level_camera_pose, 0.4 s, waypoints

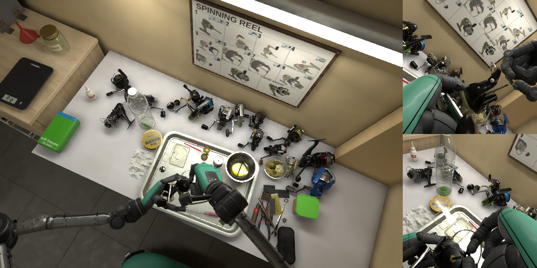R -29 797 149, -40 91 -9, -6 7 100, 0, tips 17 35 107, 19 55 108, 7 44 65, -10 42 57, -22 41 52. L -53 866 124, 99 5 -15, -15 1 -99, 75, tips 15 -1 125, 23 -94 125, 5 -88 125, -10 -43 54, -22 -42 50. Base. Camera 1039, 0 93 36, 100 0 0
R493699287460591491494507600000t500500500i500500500m500500500r500500500l500500500 L487716281599505485485501401075t500500500i500500500m500500500r500500500l500500500 B500500500

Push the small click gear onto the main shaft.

R493700287460591492494506600000t501505498i500496498 L487716281599505485485501401060t504462497i498529499m500508500r500500501
